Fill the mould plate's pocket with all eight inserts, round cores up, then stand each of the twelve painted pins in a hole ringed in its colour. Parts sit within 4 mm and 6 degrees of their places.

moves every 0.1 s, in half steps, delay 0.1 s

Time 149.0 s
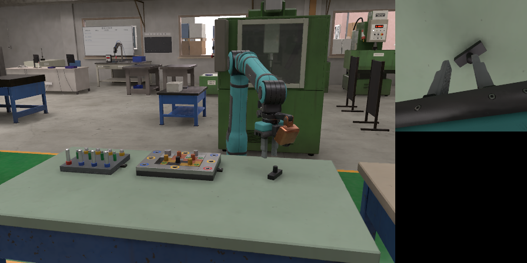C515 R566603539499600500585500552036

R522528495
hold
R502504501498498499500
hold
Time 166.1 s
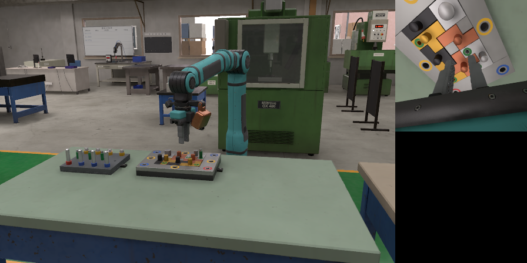C515 R483595564501600500551500586024

R365496513501482502500
R366498513501480502500
R365500512501480502500
R365502512499480503500
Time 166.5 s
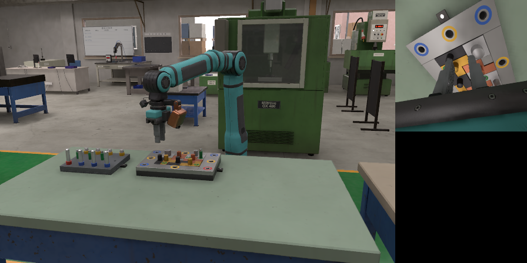C515 R459595566501600500541500591024

R366506511499480503500
R365508512501480502500
R365510510501480502500
R366514509501480502500
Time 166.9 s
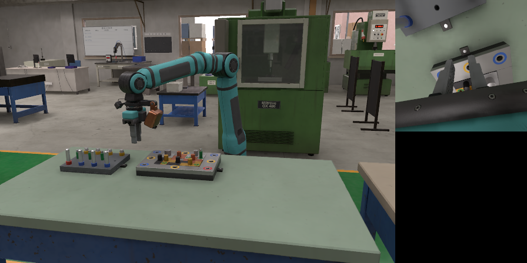C515 R435596568501600500529500596024

R368518511501482502500
R371524512500484502500
R379534511500488502500
R412552507
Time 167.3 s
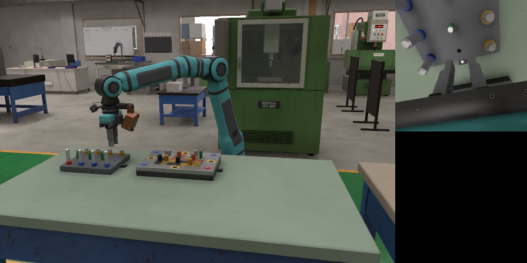C515 R412600569501600500519500598024

R446564504
R478558502
R494544501
R502524502
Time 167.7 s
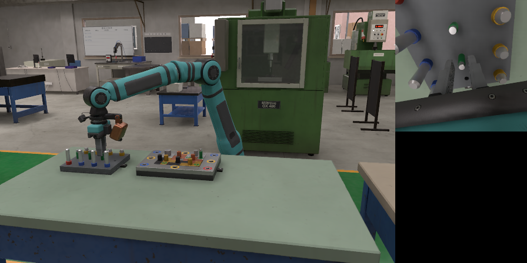C515 R402610570500600500517500599024

hold
hold
hold
R502498502500500500485
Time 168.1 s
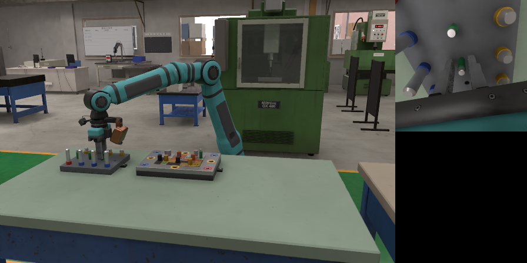C515 R402613570500600500517500599024

hold
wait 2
R502494502500500500497
R502480502
R506462501
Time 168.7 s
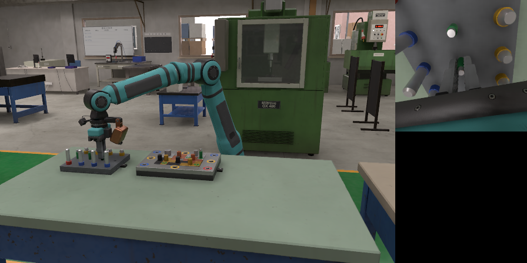C515 R402613570500600500517500599011

R520436497
R539420491
R568416482
R593426476
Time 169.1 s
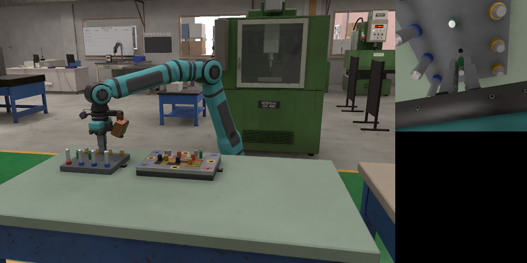C515 R404604569500600500517500599011

R613440471
R621454471
R625464469
R626472468
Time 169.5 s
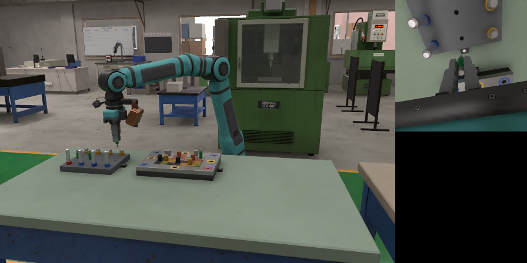C515 R422593565500600500517500599011

R628476468
R628482468
R630488468
R630492468
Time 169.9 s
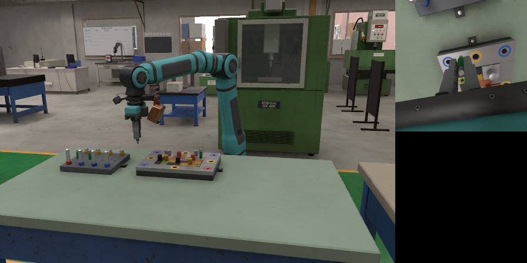C515 R444589559499600501517500599011

R630496468
R630500468
R628506466
R628514466
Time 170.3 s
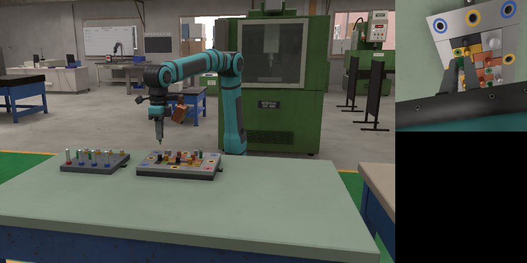C515 R466589553499600501517500599011

R624522467
R621530469
R601542475
R576548483
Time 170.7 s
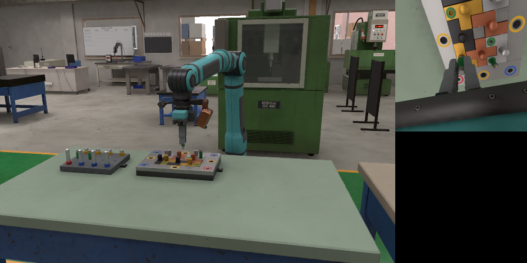C515 R488592547499600501517499599011

R545548490
R522538496
R506522499
hold
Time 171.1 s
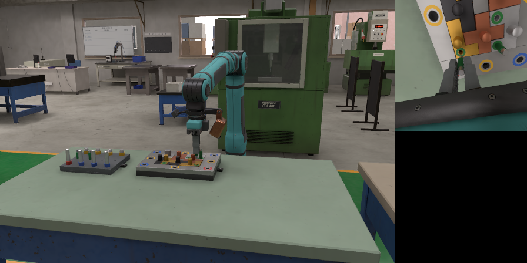C515 R499601544500600501517499599011

hold
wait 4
R498498502
hold
hold
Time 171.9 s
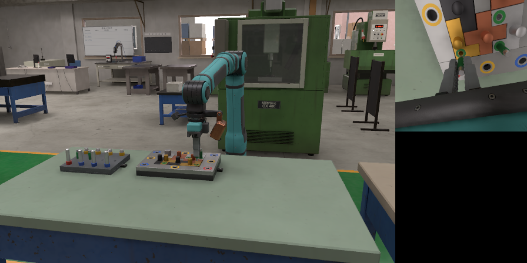C515 R499602544500600500517500599011

hold
R500502502
R500508500
R500514500
R500514500
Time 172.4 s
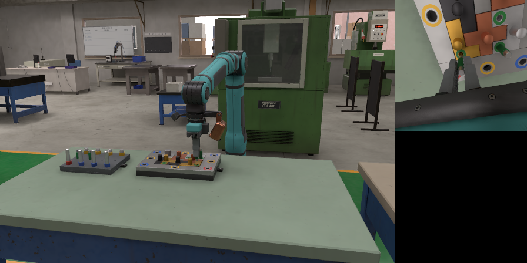C515 R498603544500600500517500599011

R500514502
R501512504
R500512502
R500512502
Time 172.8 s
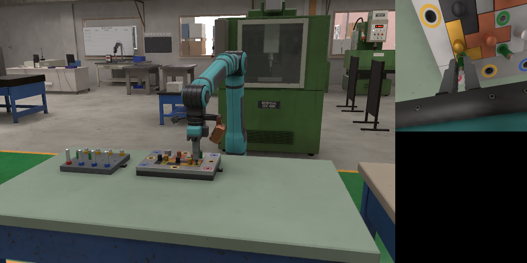C515 R498606544500600500517500599011

R500512502
R500510502
R500506502
hold
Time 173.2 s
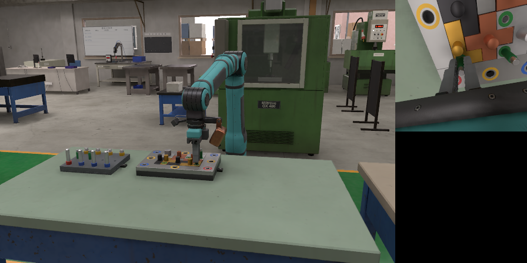C515 R498608544500600500517500599011

R502500502
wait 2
R500498502
hold
R500498502500500500515
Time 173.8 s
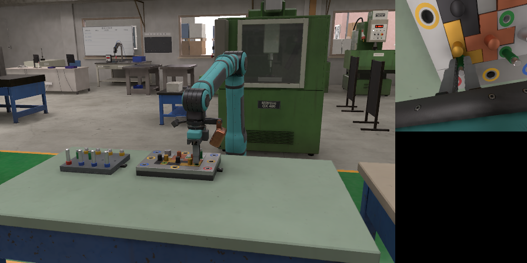C515 R498609544500600500517500599011

hold
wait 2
R500496502
R500482502
R496466503
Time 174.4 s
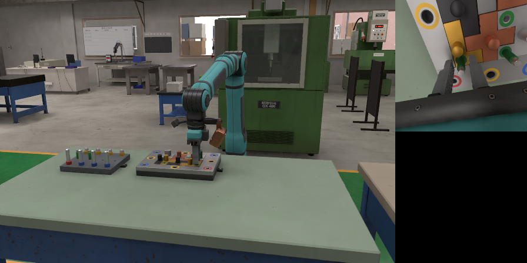C515 R498609544500600501517500599026

R473452509
R444450516
R411460525
R389472529
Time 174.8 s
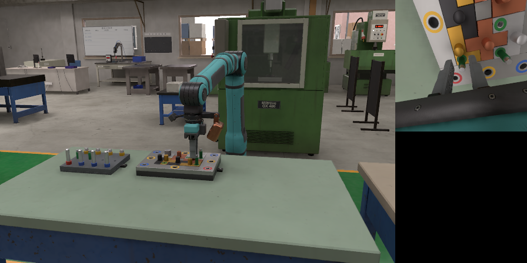C515 R494602545500600500517500599026

R376484533
R372490536
R372494536
R372494536
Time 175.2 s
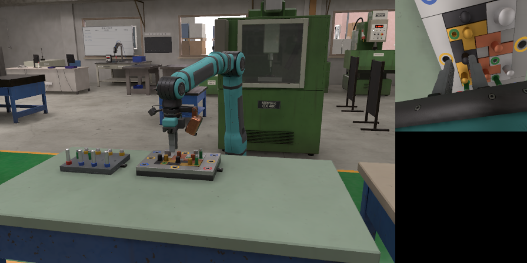C515 R474599550501600500517500599026

R372494534
R372496534
R374498536
R374500535
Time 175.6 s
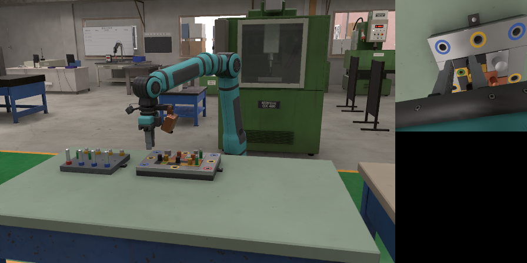C515 R451598556501600500517500599026

R374500535
R374502533
R374504534
R374506534
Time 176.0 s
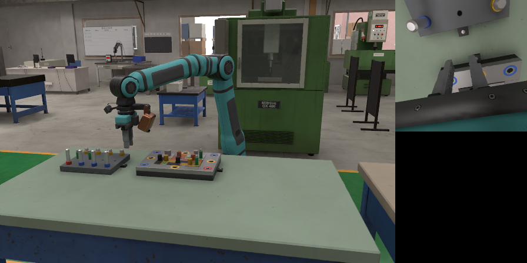C515 R429598562501600500517500599026

R374506535
R376508535
R378514535
R386522531
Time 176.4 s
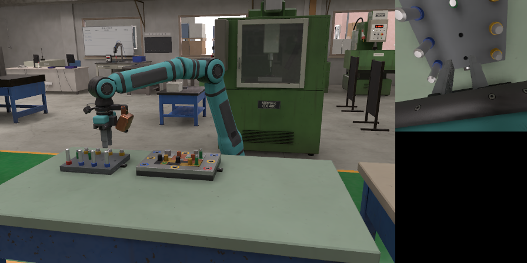C515 R406600568501600500517500599026

R413540525
R446552515
R477552508
R494540503
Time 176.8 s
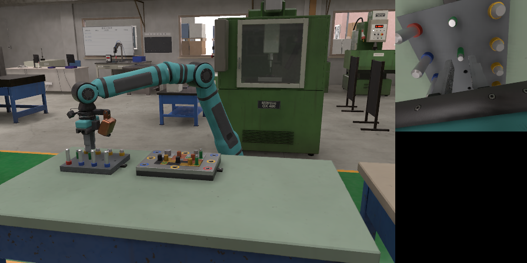C515 R389607572501600500517500599026

R500522502
hold
R502500502
hold
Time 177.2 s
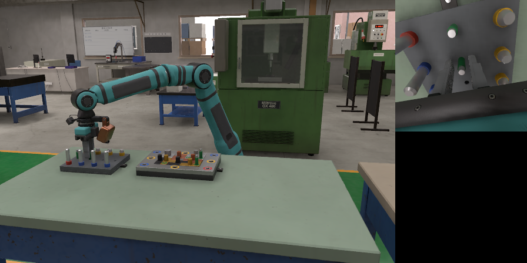C515 R388612572500600500517500599026

hold
hold
hold
R504496499
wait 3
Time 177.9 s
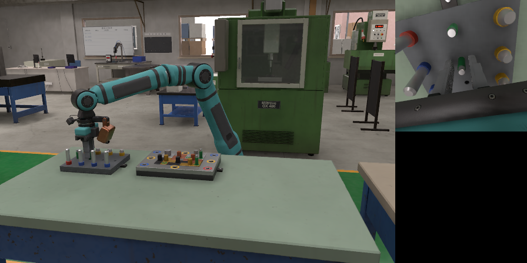C515 R388612572500600500517500599026

R502496502500500500483
hold
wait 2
R502494502
R504480501
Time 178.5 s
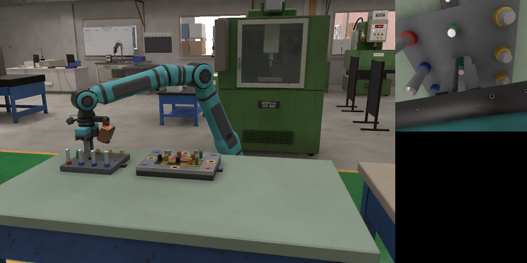C515 R388612572500600501517499599011

R509460503
R536444500
R570440496
R606446492
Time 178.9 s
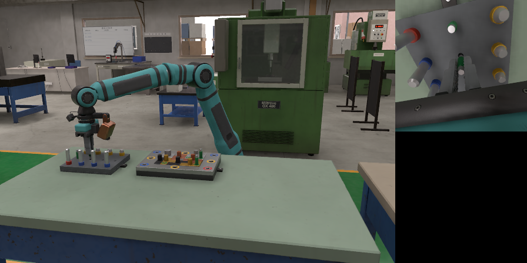C515 R390608573500600500517500599011

R626458491
R636468491
R639476493
R641480492
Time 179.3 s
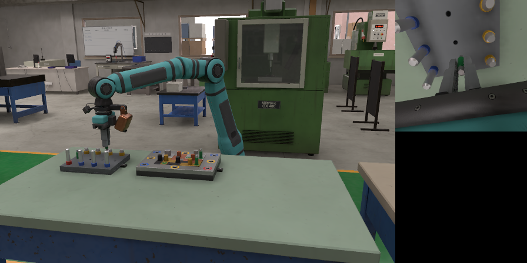C515 R410600571500600501517499599011

R641484492
R640484490
R640486490
R640488490
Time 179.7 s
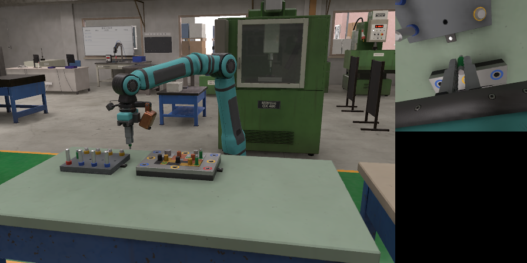C515 R434597569499600501517500599011

R643490492
R643492492
R642494490
R640496490
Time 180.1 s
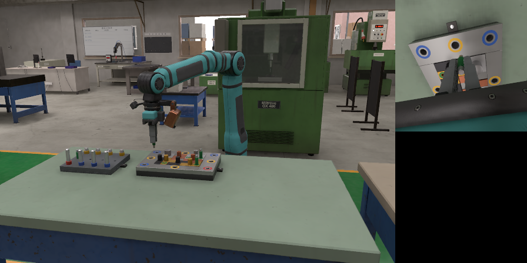C515 R459596567499600501517499599011

R636500491
R621508494
R598518493
R560528496
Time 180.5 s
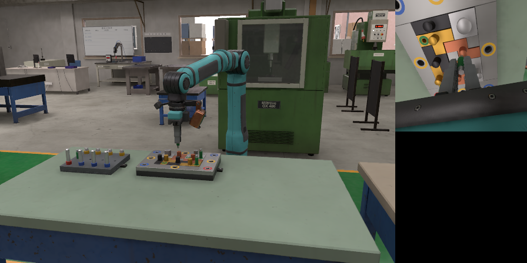C515 R482596566499600501517499599011

R528530497
R508522501
hold
hold
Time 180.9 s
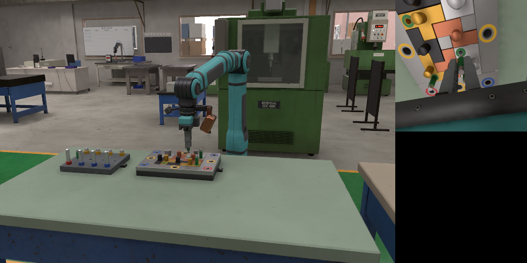C515 R490601565500600501517499599011

hold
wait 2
R498498502
hold
hold
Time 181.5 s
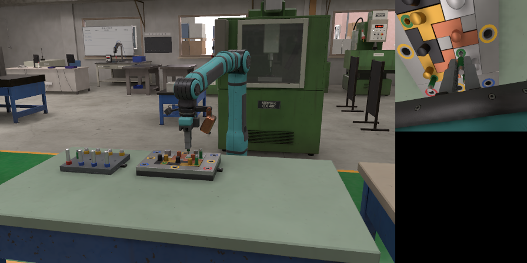C515 R490602565500600501517499599011

R500498502
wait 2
R502504502498500498500
R502508500
R502512500498500498500
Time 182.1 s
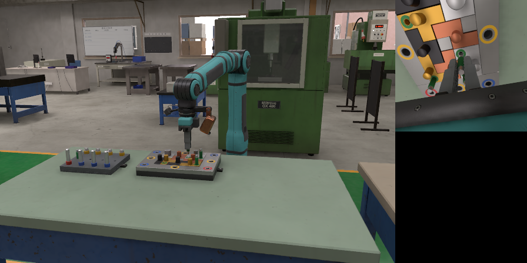C515 R490602565501600500517500599011

R500514502
R500514502
R500512502
R502512502
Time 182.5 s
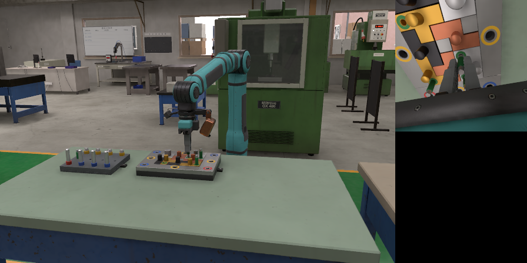C515 R490605565501600499517500599011

R502512502
R500512502
R500510502
R500506502
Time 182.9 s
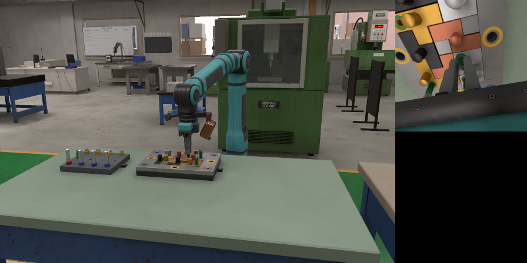C515 R490608565501600499517500599011

R502502502
hold
hold
R500498502
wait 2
R500498502498500500515
hold
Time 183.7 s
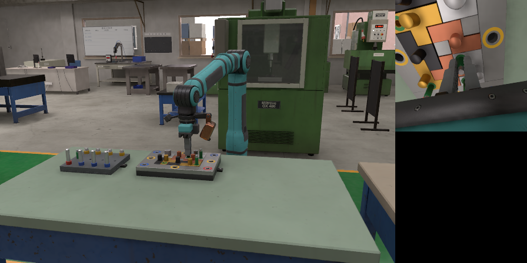C515 R490608565501600499517500599011

hold
hold
R502490500
R502474500
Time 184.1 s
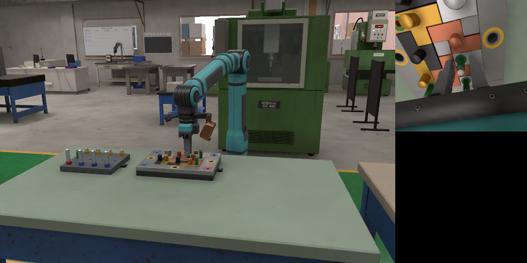C515 R490609565501600499517501599026

R484462503
R454458506
R420468509
R392478510502500500500
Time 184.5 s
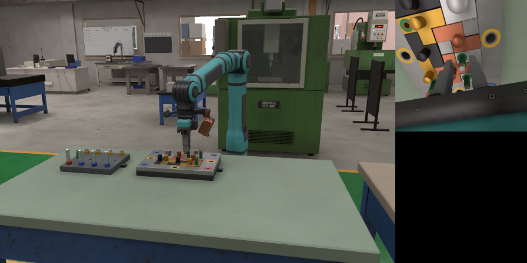C515 R487603565501600499517501599026

R376488513
R370494514502500502500
R369494514
R369496514
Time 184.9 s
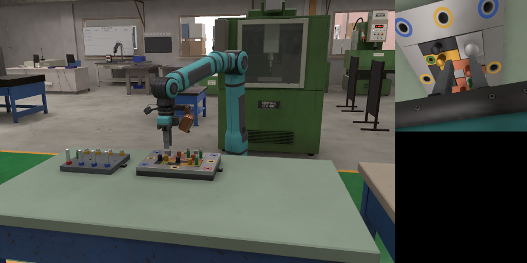C515 R467601567502600499517500599026

R369498514
R369498514
R369498514
R370498514
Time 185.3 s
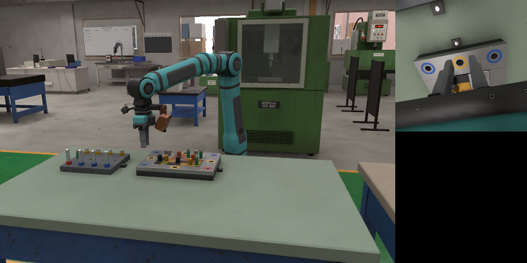C515 R444601569501600499517500599026

R370500512
R370502512
R370502512
R370502514
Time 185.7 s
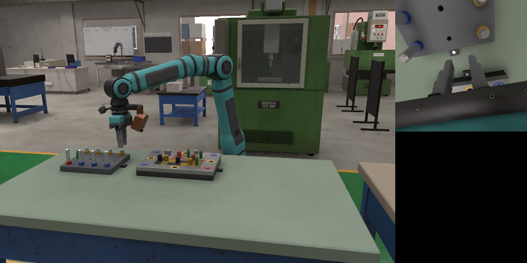C515 R420601571501600499517500599026

R370502514
R370504512
R372506511
R374510513
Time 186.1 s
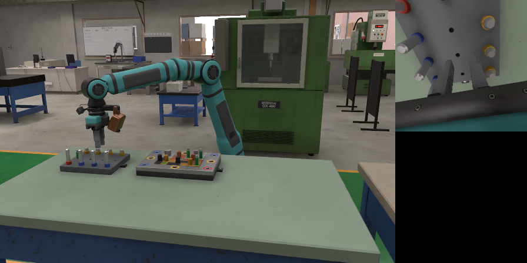C515 R397602573501600500517500599026

R393522512
R424538509
R458548505
R484544503
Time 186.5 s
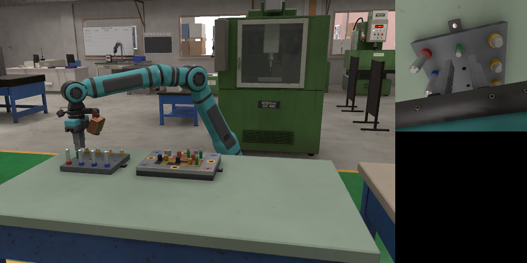C515 R377606575501600500517500599026

R498530500500500502500
hold
hold
hold
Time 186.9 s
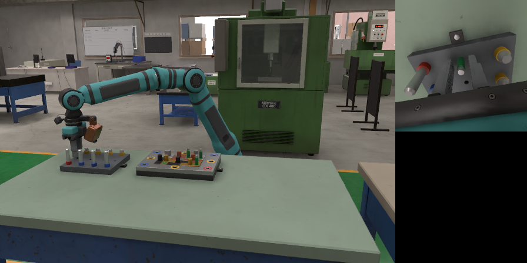C515 R375613575501600500517500599026

hold
hold
hold
R504496499
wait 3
R502496502500500500483
hold
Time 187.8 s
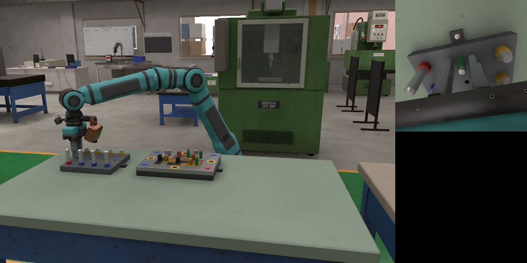C515 R375612575500600500517500599026

R503496504
hold
R502494502
R502480502500500502497
